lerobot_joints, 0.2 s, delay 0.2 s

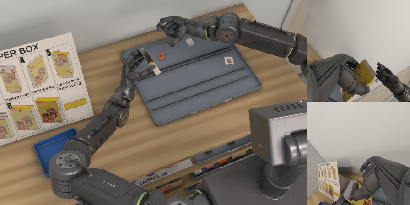R joints 85 39 -78 93 90 -27 72, 607 17 262, -7 92 -39, 100 9 2, 22, tips 13 15 91, 14 62 92, 5 37 63, -9 34 55, -19 34 49. L joints 77 43 -106 91 85 42 96, 601 65 183, 5 -93 37, -100 -7 -4, 55, tips 13 -6 104, 17 -74 106, 3 -74 105, -11 -74 102, -23 -71 92. Torso joints 679. Base. Camera -112 394 1182, 47 -24 -85, -40 -91 3
{"right_j1.pos": 85.0, "right_j2.pos": 38.7, "right_j3.pos": -77.7, "right_j4.pos": 93.3, "right_j5.pos": 89.9, "right_j6.pos": -26.5, "right_j7.pos": 71.5, "right_grip.pos": 27, "right_thumb_x.pos": 13.4, "right_thumb_y.pos": 15.3, "right_thumb_z.pos": 90.6, "right_index_x.pos": 13.6, "right_index_y.pos": 62.5, "right_index_z.pos": 91.7, "right_middle_x.pos": 5.4, "right_middle_y.pos": 36.8, "right_middle_z.pos": 62.7, "right_ring_x.pos": -8.5, "right_ring_y.pos": 33.6, "right_ring_z.pos": 55.0, "right_little_x.pos": -18.5, "right_little_y.pos": 33.8, "right_little_z.pos": 48.8, "left_j1.pos": 77.4, "left_j2.pos": 43.1, "left_j3.pos": -105.5, "left_j4.pos": 91.1, "left_j5.pos": 85.1, "left_j6.pos": 42.4, "left_j7.pos": 95.5, "left_grip.pos": 69, "left_thumb_x.pos": 12.9, "left_thumb_y.pos": -5.8, "left_thumb_z.pos": 104.4, "left_index_x.pos": 17.5, "left_index_y.pos": -73.9, "left_index_z.pos": 105.6, "left_middle_x.pos": 3.2, "left_middle_y.pos": -73.8, "left_middle_z.pos": 105.1, "left_ring_x.pos": -10.5, "left_ring_y.pos": -73.6, "left_ring_z.pos": 102.0, "left_little_x.pos": -23.3, "left_little_y.pos": -70.8, "left_little_z.pos": 91.8, "t1.pos": 679.2, "forward.pos": 0.0, "left.pos": 0.0, "turn_left.pos": 0.0}

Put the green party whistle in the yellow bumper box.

{"right_j1.pos": 85.1, "right_j2.pos": 38.3, "right_j3.pos": -77.9, "right_j4.pos": 93.2, "right_j5.pos": 89.5, "right_j6.pos": -26.5, "right_j7.pos": 71.9, "right_grip.pos": 27, "right_thumb_x.pos": 13.4, "right_thumb_y.pos": 15.3, "right_thumb_z.pos": 90.6, "right_index_x.pos": 13.5, "right_index_y.pos": 62.6, "right_index_z.pos": 91.8, "right_middle_x.pos": 5.5, "right_middle_y.pos": 36.8, "right_middle_z.pos": 62.3, "right_ring_x.pos": -8.5, "right_ring_y.pos": 33.6, "right_ring_z.pos": 55.1, "right_little_x.pos": -18.2, "right_little_y.pos": 33.8, "right_little_z.pos": 48.5, "left_j1.pos": 77.4, "left_j2.pos": 43.3, "left_j3.pos": -105.6, "left_j4.pos": 91.1, "left_j5.pos": 84.8, "left_j6.pos": 42.7, "left_j7.pos": 96.0, "left_grip.pos": 50, "left_thumb_x.pos": 12.6, "left_thumb_y.pos": -28.0, "left_thumb_z.pos": 101.5, "left_index_x.pos": 17.0, "left_index_y.pos": -62.7, "left_index_z.pos": 105.4, "left_middle_x.pos": 2.6, "left_middle_y.pos": -66.8, "left_middle_z.pos": 104.3, "left_ring_x.pos": -10.2, "left_ring_y.pos": -69.5, "left_ring_z.pos": 102.0, "left_little_x.pos": -23.3, "left_little_y.pos": -70.7, "left_little_z.pos": 91.8, "t1.pos": 679.2, "forward.pos": -0.1, "left.pos": -0.7, "turn_left.pos": 0.0}
